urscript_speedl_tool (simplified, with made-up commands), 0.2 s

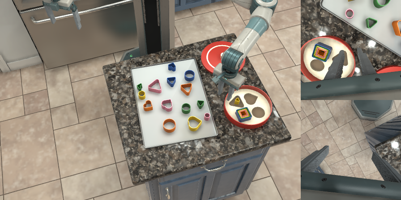R -478 1246 1242, 0 100 0, 94 0 -33, 128. L 260 1392 898, 0 100 0, -75 0 66, 39. Base. Camera 1481, -5 84 53, 100 6 0

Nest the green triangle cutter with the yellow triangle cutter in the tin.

right: speedl(in_tool([0.000, 0.000, 0.000, 0.00, 0.00, 0.00]), a=5)
right: rq_move(0)
left: speedl(in_tool([0.147, 0.162, 0.042, 0.01, -0.02, -0.12]), a=5)
left: rq_move(178)
set_base([0.000, 0.000, 0.00])
